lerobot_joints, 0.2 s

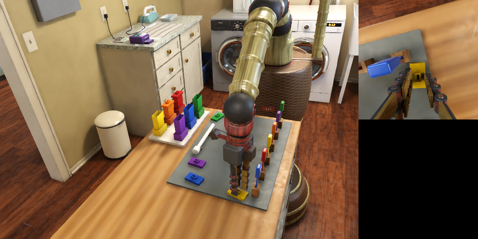R joints 1 60 12 45 0 63 -74, 842 -20 46, 0 -1 -100, 96 -29 0, 26. Torso joints 264. Base. Camera 1490 108 708, -77 -36 -53, -36 93 -10
{"j1.pos": 1.4, "j2.pos": 59.6, "j3.pos": 12.1, "j4.pos": 45.2, "j5.pos": -0.3, "j6.pos": 62.9, "j7.pos": -74.4, "grip.pos": 19, "t1.pos": 264.0, "forward.pos": 0.0, "left.pos": 0.0, "turn_left.pos": 0.0}

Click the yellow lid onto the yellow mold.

{"j1.pos": 1.4, "j2.pos": 59.8, "j3.pos": 12.4, "j4.pos": 45.3, "j5.pos": -0.3, "j6.pos": 62.1, "j7.pos": -74.4, "grip.pos": 19, "t1.pos": 264.1, "forward.pos": 0.0, "left.pos": 0.2, "turn_left.pos": 0.0}
